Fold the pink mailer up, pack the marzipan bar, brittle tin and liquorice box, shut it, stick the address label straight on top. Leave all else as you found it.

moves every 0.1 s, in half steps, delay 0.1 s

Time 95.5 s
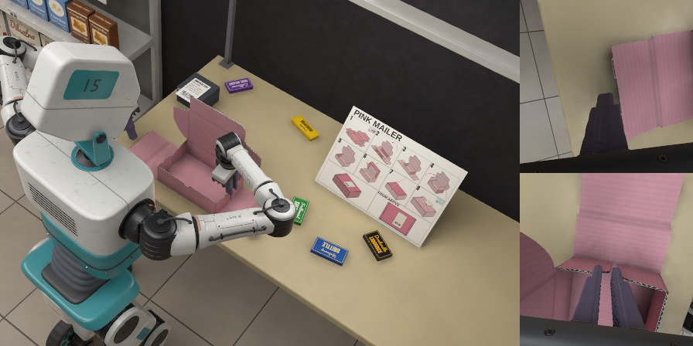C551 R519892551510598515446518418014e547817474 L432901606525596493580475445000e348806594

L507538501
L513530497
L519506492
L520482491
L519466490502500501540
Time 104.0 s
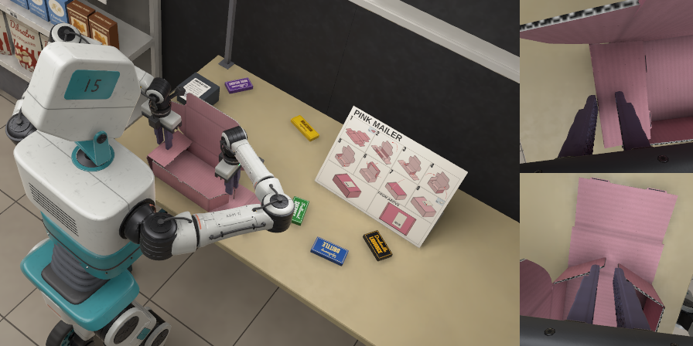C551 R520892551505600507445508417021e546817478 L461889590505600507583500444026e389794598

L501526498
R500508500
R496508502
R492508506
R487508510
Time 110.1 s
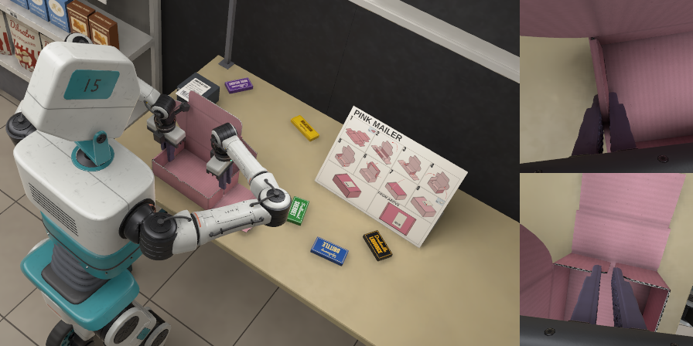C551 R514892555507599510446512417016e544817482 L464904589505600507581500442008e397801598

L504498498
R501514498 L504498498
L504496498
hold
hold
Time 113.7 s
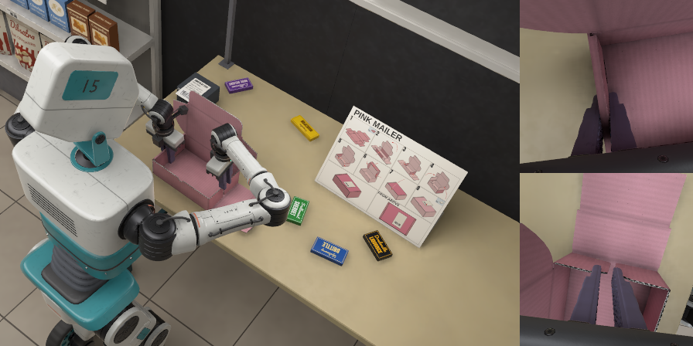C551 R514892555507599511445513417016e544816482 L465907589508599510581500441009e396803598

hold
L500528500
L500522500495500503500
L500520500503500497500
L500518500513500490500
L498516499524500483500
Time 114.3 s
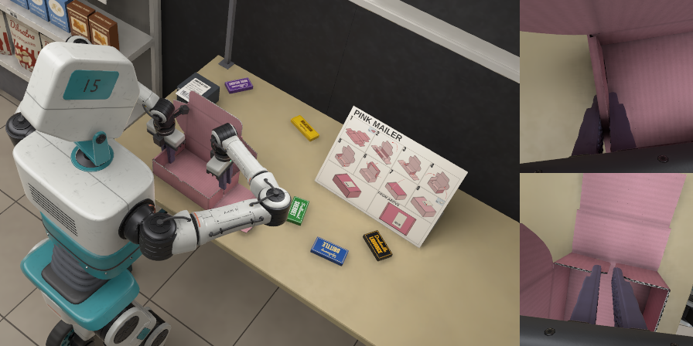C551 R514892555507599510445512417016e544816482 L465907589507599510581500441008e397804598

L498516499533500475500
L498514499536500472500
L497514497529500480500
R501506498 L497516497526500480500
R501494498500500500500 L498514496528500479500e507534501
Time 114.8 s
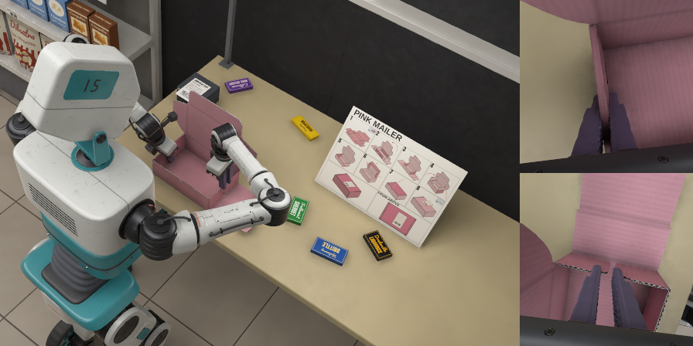C551 R514892555507599510446512417016e544816482 L465906589522593531581500441009e395803599

R503474503507496495500 L498514496520502485500e513528497
R498454512513488490483 L495516496508500494500
R478454523513464490500
R453464532514436493500
R438476535511420496500
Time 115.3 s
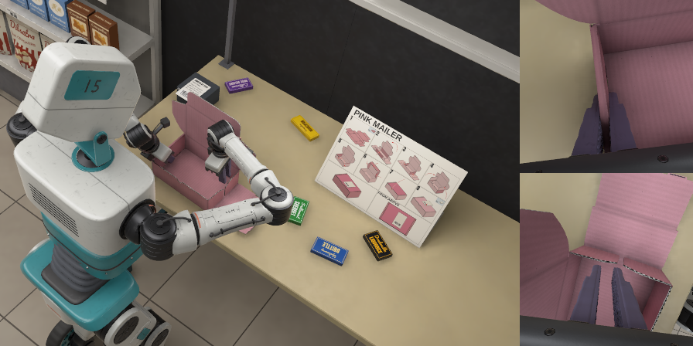C551 R513885556510598517453520414017e545813481 L465905589530586541581500441008e395805599

R431482534508416499500
R427486538506414499500
R425490544506416499500
R425496560507428501500
R426502574507440501500e455504567
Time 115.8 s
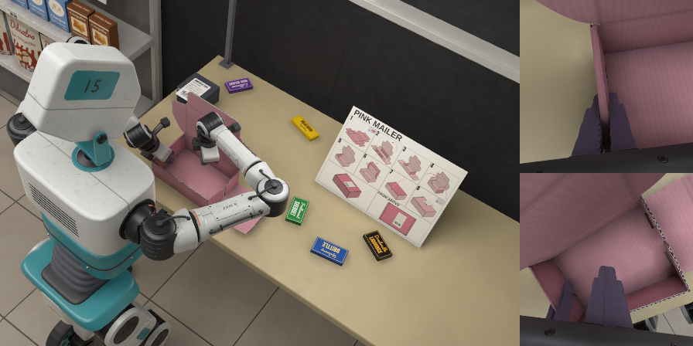C551 R493878567493596528532529410000e541812488 L465905589530586541581500441008e395805599

R428506581506446499500
R430506582506452499500
R435510576507456501500
R447516565507462501500
R469528541504478501500
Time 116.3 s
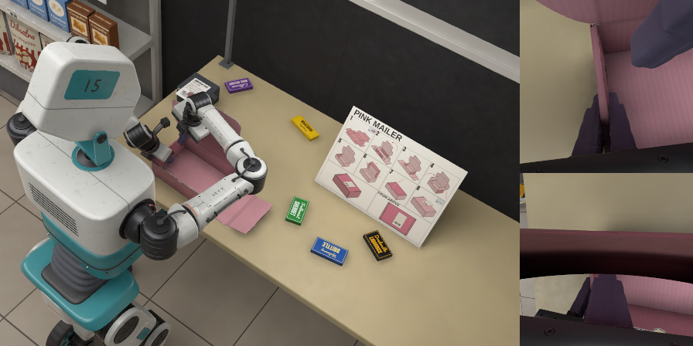C551 R475879586480595526569532435000e526815506 L465905589530586541581500441008e396805599

R488536518503492500500
R499528504
hold
hold
hold
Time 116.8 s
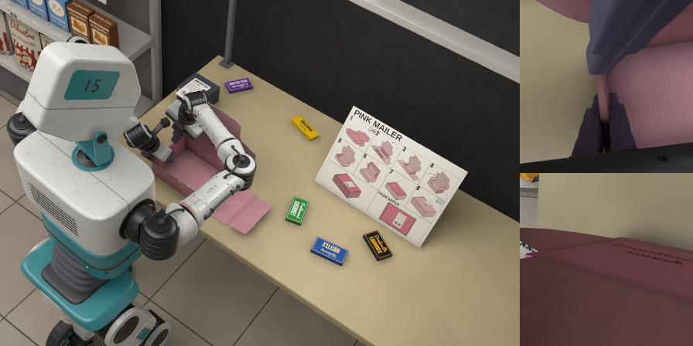C551 R469886594476594525578534447000e521819511 L465905589530586541581500441008e395805599

hold
hold
R500508503
R500514503
R500518500
R501518498
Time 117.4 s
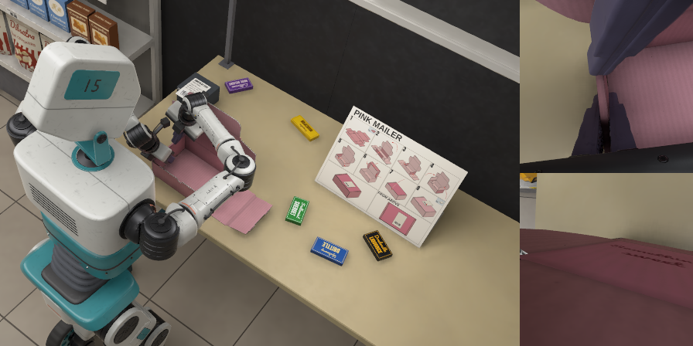C551 R469887594476594526577534447000e520820511 L465905589530586541581500441008e395805599

R501526498
R501532496 L494518498507500495500
R502536494 L496516499511500493500
R502542494 L494516498512500492500
R502548494 L495516496512500492500
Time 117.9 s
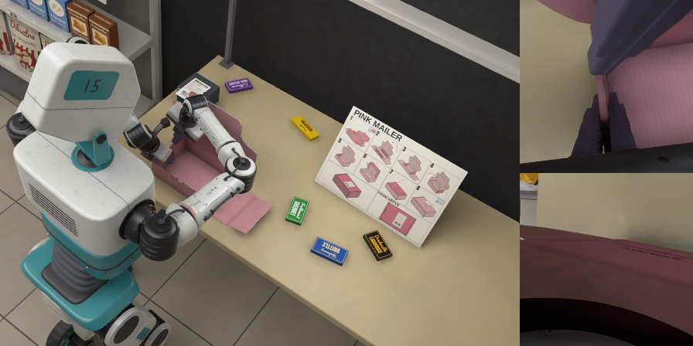C551 R469888594475593527577536447000e521821510 L465905589530586541581500441009e396805599

R502550494 L494516495512500492500
R502550494 L494516495511500493500
hold
L492516494509500495500
hold
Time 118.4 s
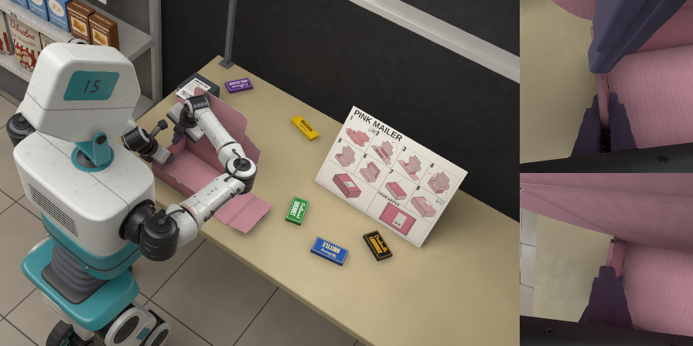C551 R469888594474593527577537447000e521821510 L466905589533583545581499441009e395807599

hold
L492514494505500497507
L492512494
R504552493 L492510494504500498500
L492510494503500500500
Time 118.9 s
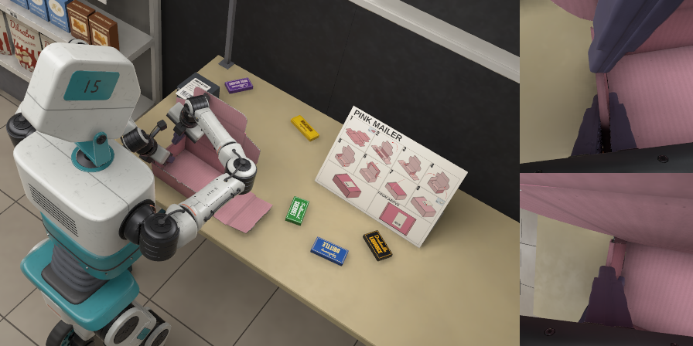C551 R469888594474593527576537447000e521821510 L466905589534582546581499441009e395807599

R504554493 L492510494497500503500
R504556493 L492508494496500505507
R504558493
L494508495493500505500
R504560493 L494508495492500506500
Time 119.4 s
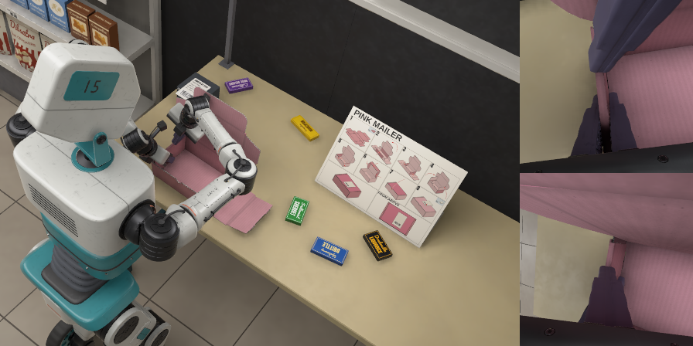C551 R469888594474592528576538447000e521821509 L466905589534582546581500441009e396807599

L494508495492500506500
L494508495491500508500
R504560493 L494508495490500510500
hold
L495508496492500506507
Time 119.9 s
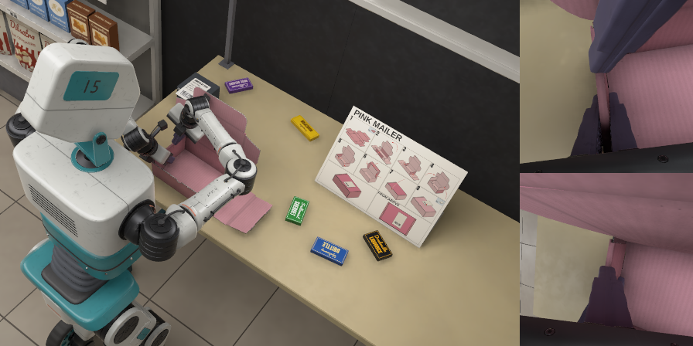C551 R469888594474592528576538448000e521821509 L465905589533583545581500441010e396807599

L495508496492500506500
hold
hold
hold
hold
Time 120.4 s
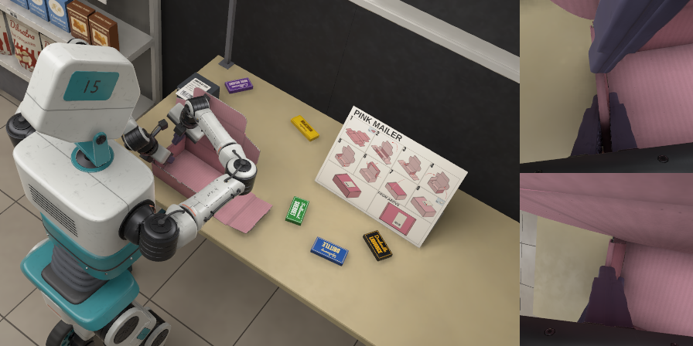C551 R469888594474592528576538448000e521822509 L465905589532584544581500441009e396806599

hold
hold
R502542494
R501528496
R500512497
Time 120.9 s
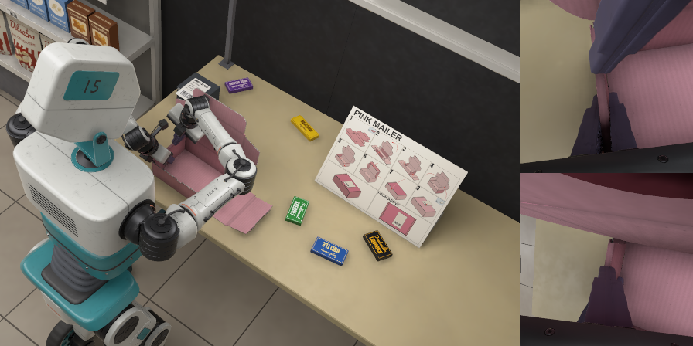C551 R470889594474593527577537447000e521821510 L465905589532584544581500441009e395806599

R499496494 L496508499
R504476485
R516460474
R544462453500500497500
R570472433498500496500
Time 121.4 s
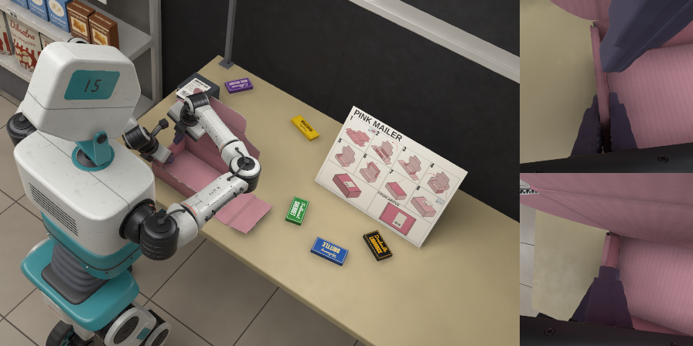C551 R472883590476594526577534447000e524818508 L465905589532585543581500441009e395806599

R588484425497500497500
R595492422497500497500
R599498421497500495500
R599498421497500495500
R599498421495500496500
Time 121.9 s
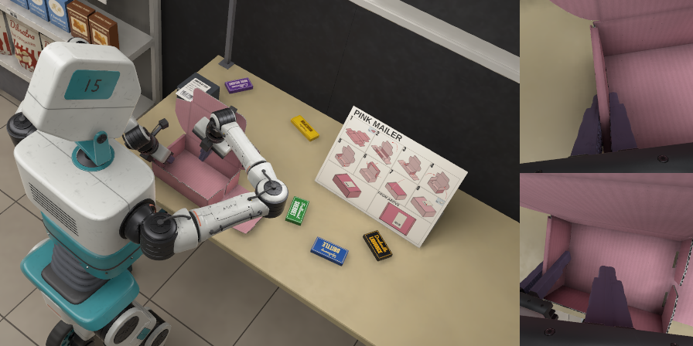C551 R496879569481595525578530446000e541815487 L465905589532585543581500441009e395806599

R600498419495500496500
R598500418494500495500
R597502419495500493500e521486411
R595512425497500495500
R594526430495500496500
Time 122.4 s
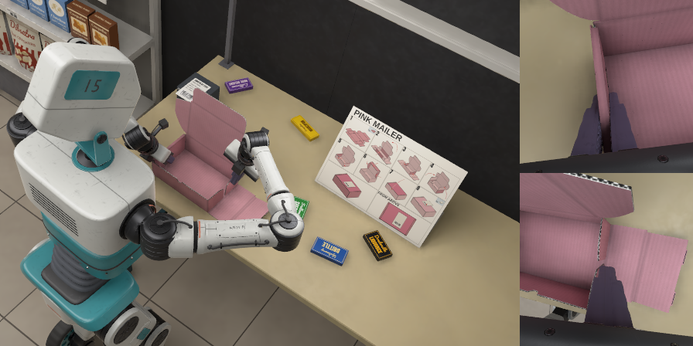C551 R523878547485596522580525445000e551813461 L465905589532584543581500441009e395806599

R590542434495500496500
R584552439
R570564449
R557570459
R536566475500500500500
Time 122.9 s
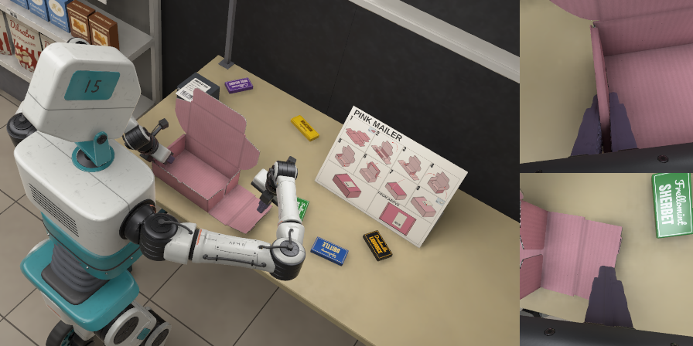C551 R543890531487597520580523445000e551816443 L465905589532585543581500441009e395806599

R516556490502500501500
R506534499
hold
R500500500
hold
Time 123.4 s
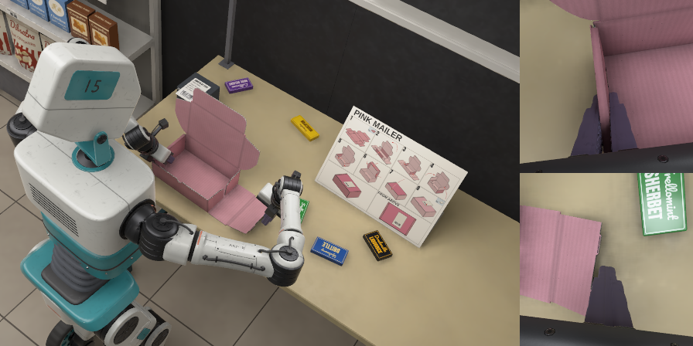C551 R548901528486597521580524445000e551820441 L465905589532584543581500441009e395806599

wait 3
R500500500
hold
hold
R499522502 L496512499495500503490
R495538503 L494516498
R488530508 L495518496
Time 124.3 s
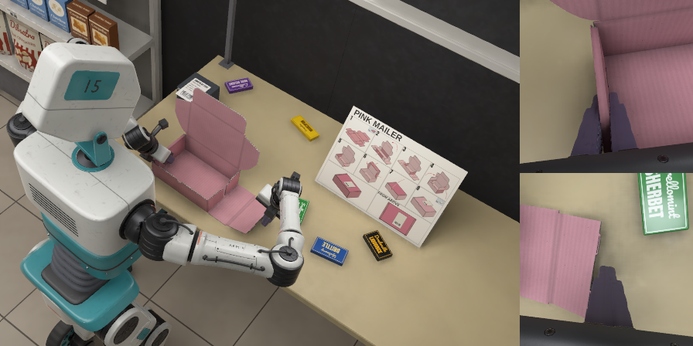C551 R548904528486597521580524445000e551821441 L465905589532584543581499441009e395806599

R484506513 L495520496
R483482514e502486507
R483466514502500501540
R476460519500500503540
R468462523499500502540
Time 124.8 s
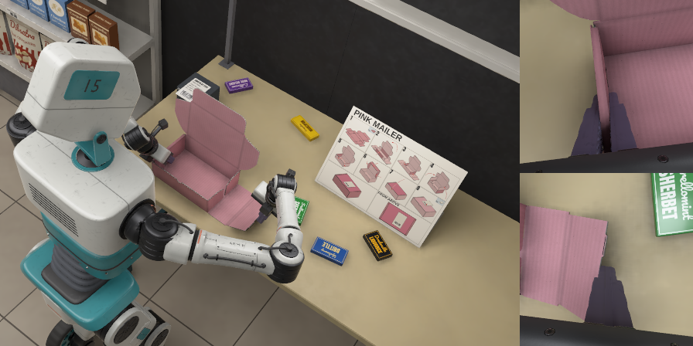C551 R544901530486597521580524444000e551820443 L465905589532584543581499441009e395806599

R467462525502500501540
R468464523502498501540
R480466518497498500524
R483472514497500497500
R482480516498500499500
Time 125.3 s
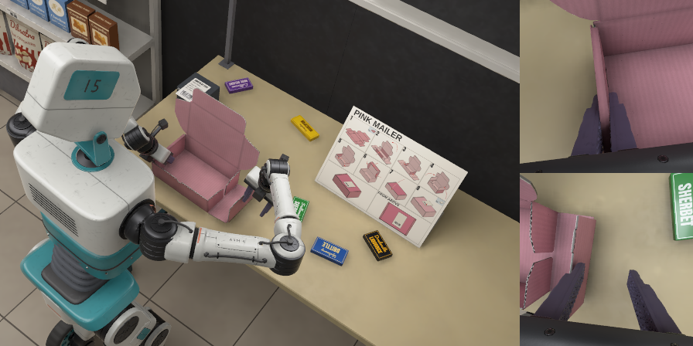C551 R538891535486597520580523444061e551817447 L465905589532584543581499441009e395806599

R479482519
R468482526498500499500
R458482533
R452484536498500499500
R451490537
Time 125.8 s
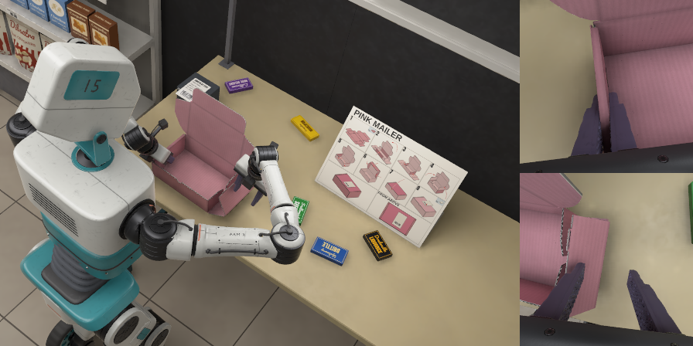C551 R529886541488597519580521444061e551815454 L465905589532584543581499441009e395806599

R450502539502500501500
R451512537502500504500
R456522534504500508500
R462526531507498511472
R471522523e496508515
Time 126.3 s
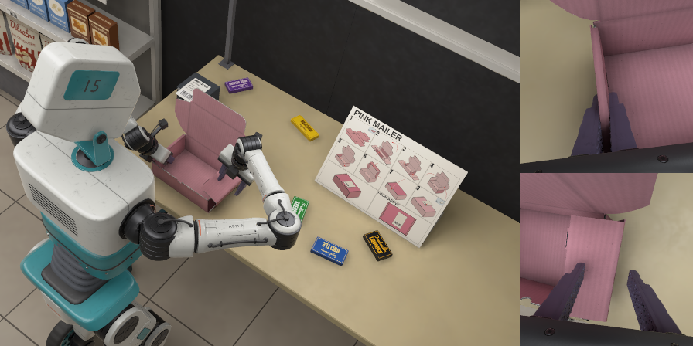C551 R516887551484596521579525445062e550817465 L465905589532584543581499441009e395806599

R479516516
R488510508500500500500
R493508505
R496510502497500497500
R496512502494500492500
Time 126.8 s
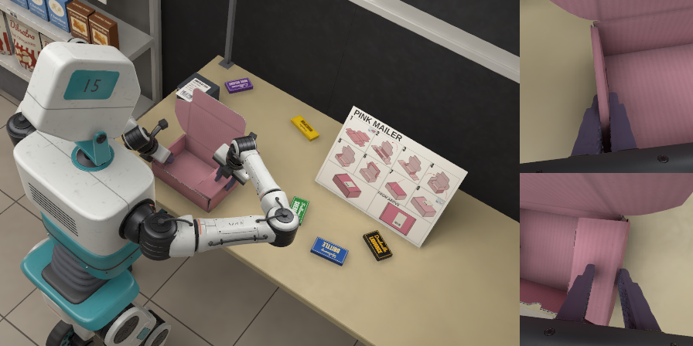C551 R512890554483596523579527445034e549818468 L465905589532584543581499441009e395806599

R499522502489502485500
R500532500484502482500
R500540500484502479500
R503546500484502479500
R503550500487502484500
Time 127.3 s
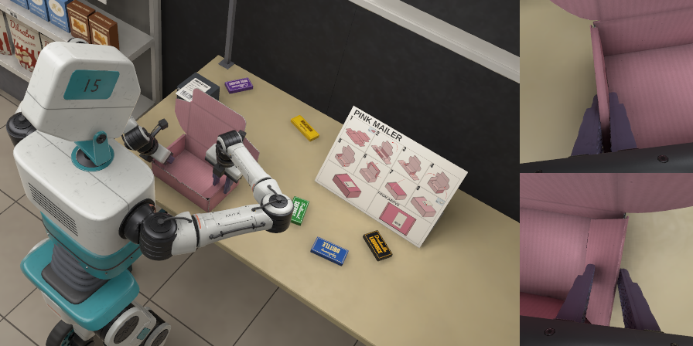C551 R511896555498599513581509442034e546818478 L465905589532584543581499441009e395806599

R503548500490500490500
R504532498
R504514498500500497500
hold
R506502499
